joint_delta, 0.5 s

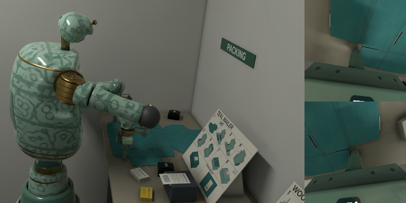R joints 85 28 -114 116 90 -82 127, 344 -95 12, -1 1 -100, -15 -99 0, 0. L joints 18 44 -19 110 91 -127 65, 398 339 12, 0 0 -100, -12 -99 0, 0. Torso joints 327. Base. Camera -110 -1577 869, 34 88 -34, 94 -32 10

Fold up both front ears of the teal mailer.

R496489504489501504498500 L504496491503499497511500 B500500500
